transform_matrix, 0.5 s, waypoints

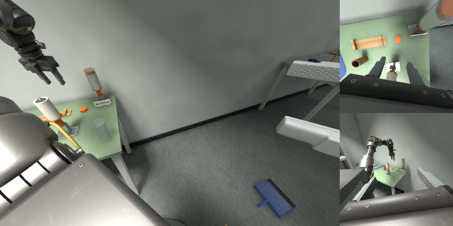R 315 -10 453, 2 100 -7, 99 -1 17, 110. L 264 817 249, 12 14 -98, 56 -82 -5, 57. Camera 119 47 536, 62 42 -66, 56 -83 0
right matrix: -0.169 0.985 0.018 0.315 0.072 -0.006 0.997 -0.010 0.983 0.170 -0.070 0.453; gripper: 0.110
left matrix: 0.817 0.564 0.115 0.264 0.549 -0.824 0.141 0.817 0.175 -0.052 -0.983 0.249; gripper: 0.057

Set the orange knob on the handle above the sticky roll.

right matrix: -0.169 0.986 0.017 0.316 0.072 -0.005 0.997 -0.010 0.983 0.169 -0.070 0.453
left matrix: 0.943 0.333 0.000 0.321 0.333 -0.943 0.004 0.869 0.001 -0.004 -1.000 0.056
